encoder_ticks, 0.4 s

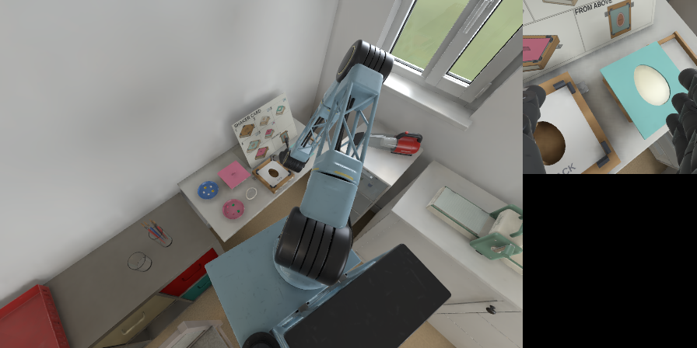R joints 54 70 18 121 2 -53 55, 592 -367 133, 60 -37 -71, -40 -91 13, 149, tips 0 -87 176, 30 85 178, 0 85 178, -30 85 178. Torso joints 816. Camera 0 167 1134, 46 -28 -84, -52 -85 0
2664,2841,2253,3430,2066,1447,2674,149,0,-87,176,30,85,178,0,85,178,-30,85,178,816

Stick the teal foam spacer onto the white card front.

2774,2853,2247,3375,1759,1531,2688,149,0,-87,176,30,85,178,0,85,178,-30,85,178,816
